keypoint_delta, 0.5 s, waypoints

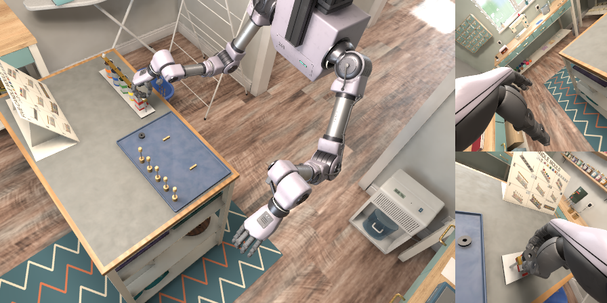R -283 1160 1101, 1 100 -1, -100 1 2, 22, tips 14 28 124, 22 66 125, 5 65 125, -12 43 56, -28 40 51. L 165 1000 393, 0 100 0, 81 0 59, 96, tips 15 12 123, 26 -105 124, 5 -106 125, -16 -106 122, -40 -102 103. Base. Camera 1292, 7 82 57, 100 -9 0

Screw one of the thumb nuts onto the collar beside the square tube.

R500500498469501479527500527t501514496i499493498m500492497r500499500l500499501 L500500500500500501500501501 B500500500
